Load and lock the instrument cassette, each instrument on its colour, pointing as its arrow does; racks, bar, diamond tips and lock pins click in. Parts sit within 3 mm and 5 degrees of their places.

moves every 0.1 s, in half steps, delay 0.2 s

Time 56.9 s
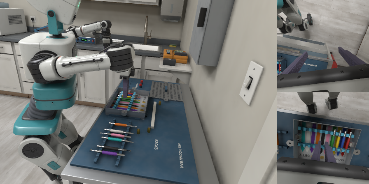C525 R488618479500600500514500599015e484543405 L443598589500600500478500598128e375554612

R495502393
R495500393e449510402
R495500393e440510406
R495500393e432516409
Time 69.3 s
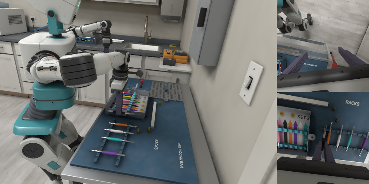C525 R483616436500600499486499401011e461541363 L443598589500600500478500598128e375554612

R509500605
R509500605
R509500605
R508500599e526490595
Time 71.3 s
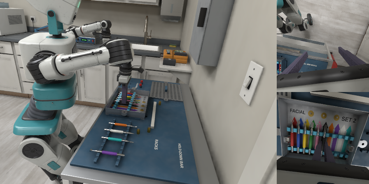C525 R487628482500600500486500401011e483538410 L443598589500600500478500598128e375554612

hold
hold
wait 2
R500478500
R500456496500500500503
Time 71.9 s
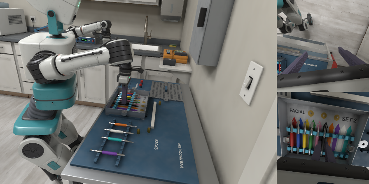C525 R487628482500600500486500401015e484538410 L443598589500600500478500598128e375554612

R500452476
R498460451
R498478420
R498494400e471496403
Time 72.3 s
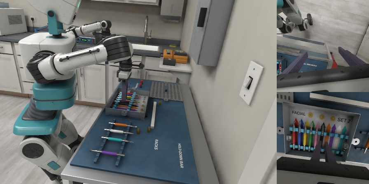C525 R487620478500600500486500401015e482535407 L443598589500600500478500598128e375554612

R498500390
R498500390
R498500390
R498500390
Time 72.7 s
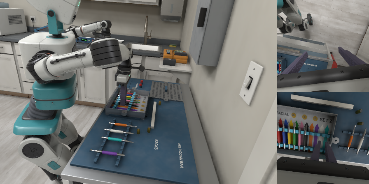C525 R486618457500600501486501401018e476534387 L443598589500600500478500598128e375554612

R498500394
R497504403
R499512433e456520454
R500520465
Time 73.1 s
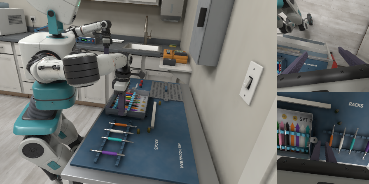C525 R486618433500600501486501401018e463541364 L443598589500600500478500598128e375554612

R501514487
R500506496
hold
hold
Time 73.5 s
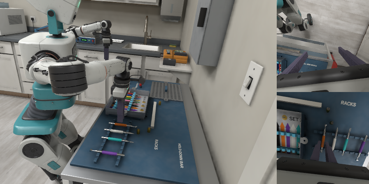C525 R486621426500600501486501401018e456545357 L443598589500600500478500598128e375553612

R502516499
R502532499
R500536500
R500530500
R500516500
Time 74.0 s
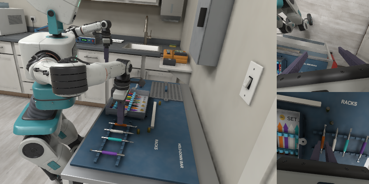C525 R486625426500600500486500401018e457546358 L443598589500600500478500598128e375553612

R500504500
hold
R500500500500500500482
hold
R500500500
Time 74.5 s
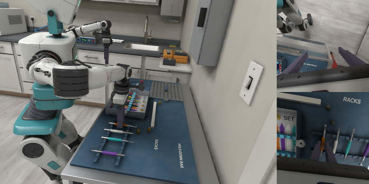C525 R486629426500600500486500401018e458547358 L443598589500600500478500598128e375553612

hold
hold
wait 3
R500478500
R500458504
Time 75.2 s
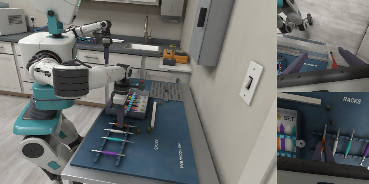C525 R486629426500600500486500401011e458547358 L443598589500600500478500598128e375553612

R499446518
R501444537
R502462565e540456552
R501484587
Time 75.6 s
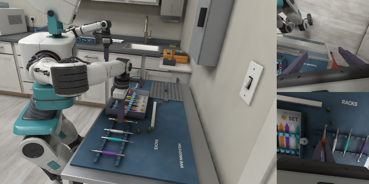C525 R486621428500600500486500401011e458545358 L443598589500600500478500598128e375553612

R500496600
R500500605
R500500605
R501500602
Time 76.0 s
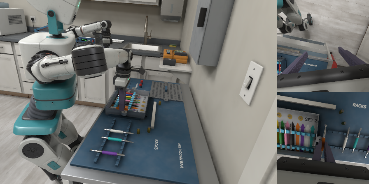C525 R486616445500600499486499401011e469536373 L443598589500600500478500598128e375554612

R501500598e531484591
R499504588
R499512559
R500520530
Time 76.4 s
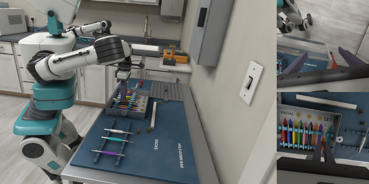C525 R486616467500600499486499401011e478533395 L443598589500600500478500598128e375554612

R501514508
hold
R500500500
hold
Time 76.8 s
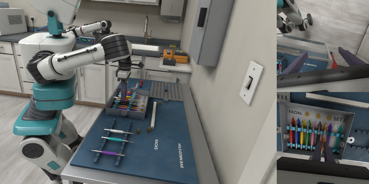C525 R486619476500600500486500401011e481533403 L443598589500600500478500598128e375554612

R500502500
R500512500
R500524500
R500530500
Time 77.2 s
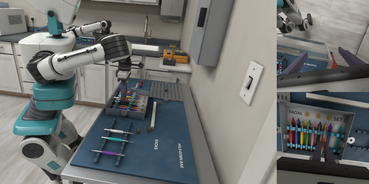C525 R486620476500600500486500401011e481533403 L443598589500600500478500598128e375554612

R500532500
R500528500
R500522500500500500510
R500512500500500500504
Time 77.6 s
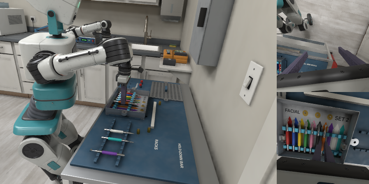C525 R486626476500600500486500401011e482536404 L443598589500600500478500598128e375554612

hold
hold
hold
hold
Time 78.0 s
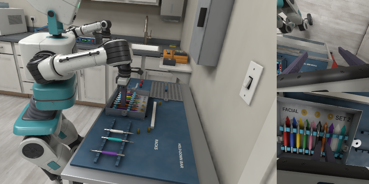C525 R486629476500600500486500401020e483538405 L443598589500600500478500598128e375554612

hold
hold
R500478500
R500458496500500500503
R498452481
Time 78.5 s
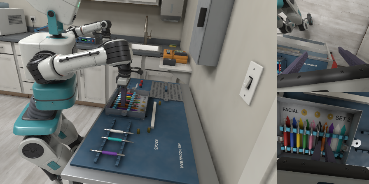C525 R486629476500600500486500401015e482538405 L443598589500600500478500598128e375554612

R496460460
R496476430
R493492407e467498410
R492500397
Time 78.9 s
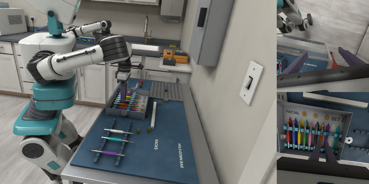C525 R485619472500600500486500401018e480534399 L443598589500600500478500598128e375554612

R492500397
R492500397
R493500394
R493500394
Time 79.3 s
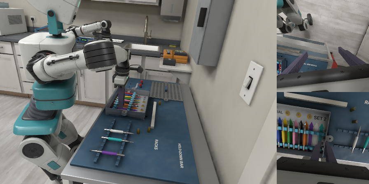C525 R484618450500600501486501401018e471536377 L443598589500600500478500598128e375554612

R492502397e424536420
R492502397
R492500397
R493500394
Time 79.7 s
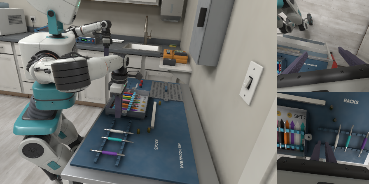C525 R483618428500600501486501401018e456544357 L443598589500600500478500598128e375554612

R493500394
R493500394
R495498393
R496500399
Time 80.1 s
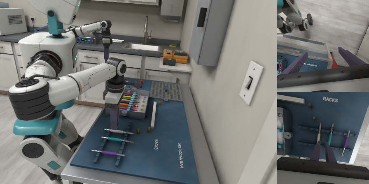C525 R481618405500600501486501401018e436557344 L443598589500600500478500598128e375554612

R496502410e445548493
R497510438
R498518466
R500514485
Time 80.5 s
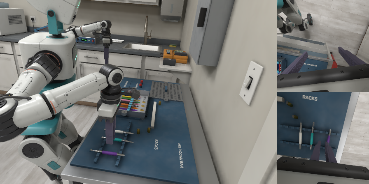C525 R479619384500600501486501401018e420570341 L443598589500600500478500598128e375554612

hold
hold
R500516500
R502532499
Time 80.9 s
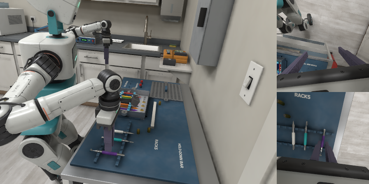C525 R479621379500600500486500401018e417572341 L443598589500600500478500598128e375554612

R502536499
R501530502
R500518500499500498500
R500506500
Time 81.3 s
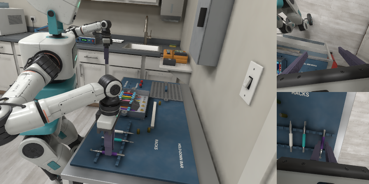C525 R480627379500600500486500401018e417572340 L443598589500600500478500598128e375554612

hold
R500498500500500500482
hold
hold
hold
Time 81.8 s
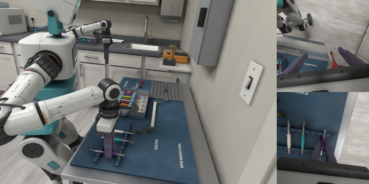C525 R479629379500600500486500401018e416572340 L443598589500600500478500598128e375554612

hold
hold
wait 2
R500478500
R502456504500498500500
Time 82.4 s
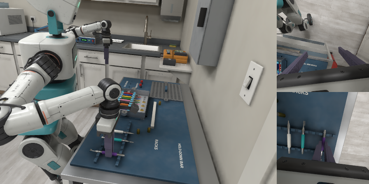C525 R479629379500600500486500401011e416572340 L443598589500600500478500598128e375554612

R501444517500484500500
R502446534500468500500
R505464557500444500500
R507484576501424502500
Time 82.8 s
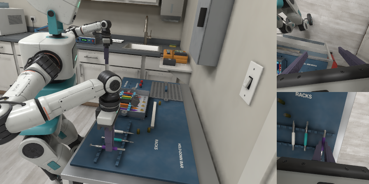C525 R480621381501600500491500400011e418571340 L443598589500600500478500598128e375554612

R506496585501416502500
R505500587500414500500
R505500587502414499500
R505500587502414499500
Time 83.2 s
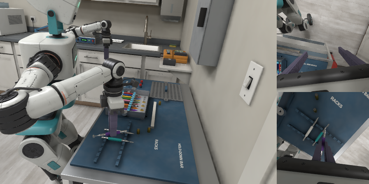C525 R481616396500600499542500409011e430562342 L443598589500600500478500598128e375554612

R506500589502414499500e571450539
R506500589503414501500e573450549
R507500586502414499500e569454553
R507500586502414499500
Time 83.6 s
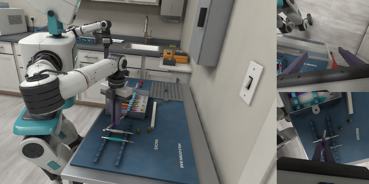C525 R482616415500600499589499454011e446551349 L443598589500600500478500598128e375554612

R507500586500412500500
R507500586501412502500
R507500586503414501500
R507498586502414499500e553486571
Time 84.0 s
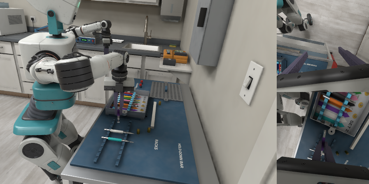C525 R483616434500600499598500518011e462542363 L443598589500600500478500598128e375554612

R507498586502414499500e547482578
R506500585502414499500
R505500583502416499500
R504502575502424499500
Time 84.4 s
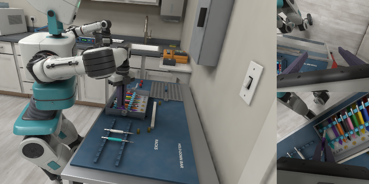C525 R484616453500600499567501574011e474539380 L443598589500600500478500598128e375554612

R505512552502448499500
R503520527500472500500
R500514509
R501504502502498499500
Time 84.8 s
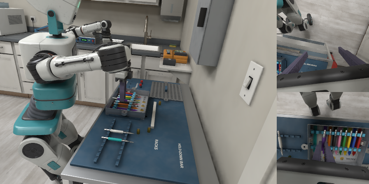C525 R485617469500600500519500598011e481540394 L443598589500600500478500598128e375554612

hold
R499500498500500500500
hold
R500500500
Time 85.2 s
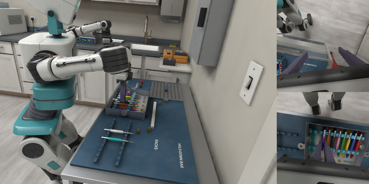C525 R485619470500600501514499599011e481541395 L443598589500600500478500598128e375554612

R500506500
R500518500
R500530500
R498534501
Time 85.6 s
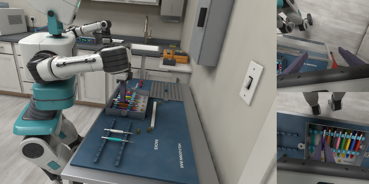C525 R485620470500600500514500599011e481541395 L443598589500600500478500598128e375554612

R500530500e502504506
R500526500e502504506
R500516500500500500510
R499508498500500500504
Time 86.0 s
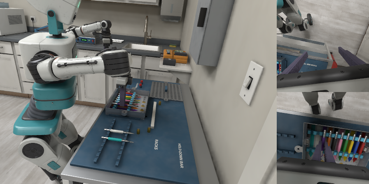C525 R485626470500600500514500599011e482544396 L443598589500600500478500598128e375554612

hold
R500500500
hold
hold
